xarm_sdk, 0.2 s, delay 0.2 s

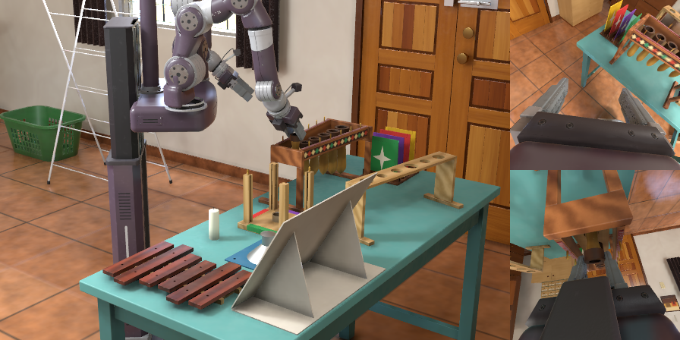R 400 -151 238, 42 52 -74, -77 63 0, 35. L 266 297 259, 75 -9 -65, -9 -99 4, 94. Base. Camera 181 -2515 926, 4 95 -32, 100 -4 0
right.set_servo_cartesian([399.7, -150.6, 238.3, 179.9, 41.9, -129.4])
right.set_gripper_position(319)
left.set_servo_cartesian([266.2, 296.8, 259.2, 176.8, -49.2, -3.0])
left.set_gripper_position(850)
base.move(0.0, 0.0, 0.0)

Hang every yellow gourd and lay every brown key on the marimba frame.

right.set_servo_cartesian([399.3, -150.8, 201.0, 179.7, 41.9, -129.5])
right.set_gripper_position(409)
left.set_servo_cartesian([266.4, 296.8, 259.2, 176.8, -49.2, -3.0])
base.move(-0.1, 0.1, 0.0)
